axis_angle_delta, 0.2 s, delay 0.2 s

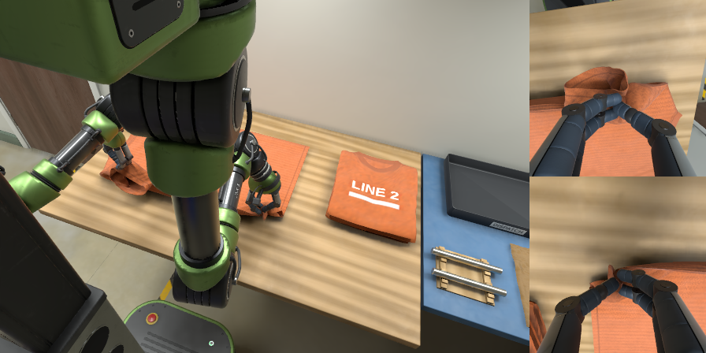R 396 -226 72, -1 0 -100, -14 99 0, 0, tips 0 -7 142, 12 8 144, -12 7 144. L 356 231 124, 0 0 -100, 20 98 0, 0, tips 0 2 142, 12 -4 144, -12 -5 144. Base. Camera -186 -394 843, 67 19 -72, 33 -94 6

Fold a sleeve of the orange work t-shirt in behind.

right position: 0.2 0.0 0.1; rotation: -0.07 -0.12 0.99 0.3; thumb: 0.0 1.4 -0.8; index: 0.0 -1.1 -0.5; middle: 0.0 -1.0 -0.4
left position: 0.3 0.0 0.1; rotation: -0.06 0.14 -0.99 0.3; thumb: 0.0 -1.4 -0.7; index: 0.0 1.2 -0.6; middle: 0.0 1.3 -0.6
base: 0.0 0.0 0.0
